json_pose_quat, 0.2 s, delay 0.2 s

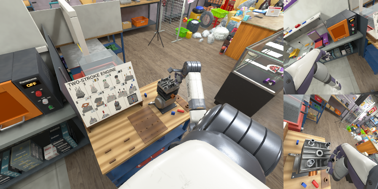R 406 -670 241, 1 1 -100, 73 -68 0, 3, tips 18 34 107, 18 59 108, 6 44 63, -10 41 57, -21 41 51. L 396 466 514, 0 -17 -98, -100 -1 0, 96, tips 15 12 123, 21 -106 124, 4 -106 125, -13 -107 122, -28 -104 102. Base. Head -44 47. Camera 108 -56 815, 49 -48 -73, -70 -72 0
{"right": {"position": [0.406, -0.670, 0.241], "rotation": [0.001, -0.918, -0.398, -0.005], "gripper": 0.003, "thumb": [0.018, 0.034, 0.107], "index": [0.018, 0.059, 0.108], "middle": [0.006, 0.044, 0.063], "ring": [-0.010, 0.041, 0.057], "little": [-0.021, 0.041, 0.051]}, "left": {"position": [0.396, 0.466, 0.514], "rotation": [0.061, 0.707, -0.702, 0.061], "gripper": 0.096, "thumb": [0.015, 0.012, 0.123], "index": [0.021, -0.106, 0.124], "middle": [0.004, -0.106, 0.125], "ring": [-0.013, -0.107, 0.122], "little": [-0.028, -0.104, 0.102]}, "base": [0.000, 0.000, 0.000], "head": [-0.770, 0.819]}

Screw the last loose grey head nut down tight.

{"right": {"position": [0.403, -0.668, 0.241], "rotation": [0.003, -0.998, 0.070, -0.004], "gripper": 0.000, "thumb": [0.023, 0.064, 0.083], "index": [0.027, 0.029, 0.081], "middle": [0.006, 0.045, 0.062], "ring": [-0.011, 0.043, 0.055]}, "left": {"position": [0.395, 0.466, 0.514], "rotation": [0.061, 0.706, -0.702, 0.062]}}
